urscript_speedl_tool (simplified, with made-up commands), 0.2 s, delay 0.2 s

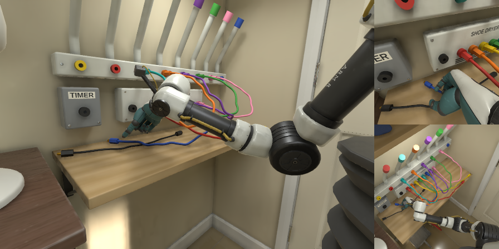R -189 147 557, -66 74 -14, -16 5 99, 12, tips 15 28 124, 15 66 126, 7 44 75, -10 40 66, -21 39 60. Base. Camera 979, 1 20 98, 100 -3 0

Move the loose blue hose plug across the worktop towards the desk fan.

speedl(in_tool([0.022, 0.014, 0.019, -0.36, -0.03, 0.43]), a=5)
rq_move(223)
set_thumb([0.000, 0.000, 0.000])
set_index([0.000, 0.000, 0.000])
set_middle([0.000, 0.000, 0.000])
set_ring([0.000, 0.000, 0.000])
set_little([0.000, 0.000, 0.000])
set_base([0.000, 0.000, 0.00])
